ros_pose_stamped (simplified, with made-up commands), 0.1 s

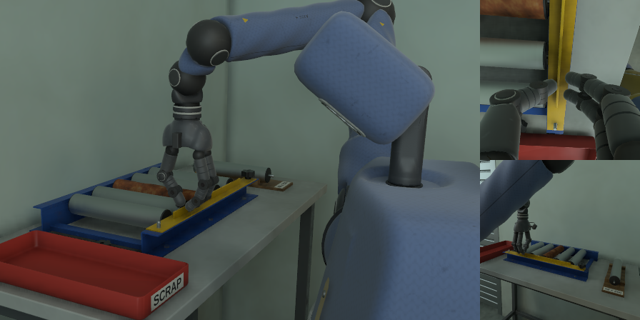R 460 -406 87, 0 -1 -100, -98 20 0, 10, tips 0 -16 175, 15 17 177, -15 17 177. Base. Camera 118 646 416, 20 -96 -21, -98 -22 3
pose: {position: {x: 0.4599, y: -0.4058, z: 0.0866}, orientation: {x: 0.633, y: -0.774, z: 0.003, w: 0.002}}
gripper: {position: 0.0105}
thumb: {thumb_x: 0.0000, thumb_y: -0.0160, thumb_z: 0.1752}
index: {index_x: 0.0152, index_y: 0.0172, index_z: 0.1771}
middle: {middle_x: -0.0152, middle_y: 0.0169, middle_z: 0.1773}
base: {forward: 0.0000, left: 0.0000, turn_left: 0.000}

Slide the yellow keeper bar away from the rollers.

pose: {position: {x: 0.4600, y: -0.4059, z: 0.0800}, orientation: {x: 0.633, y: -0.774, z: 0.003, w: 0.000}}
gripper: {position: 0.0000}
thumb: {thumb_x: 0.0000, thumb_y: -0.0100, thumb_z: 0.1734}
index: {index_x: 0.0152, index_y: 0.0125, index_z: 0.1759}
middle: {middle_x: -0.0152, middle_y: 0.0114, middle_z: 0.1751}
base: {forward: 0.0001, left: 0.0000, turn_left: 0.000}
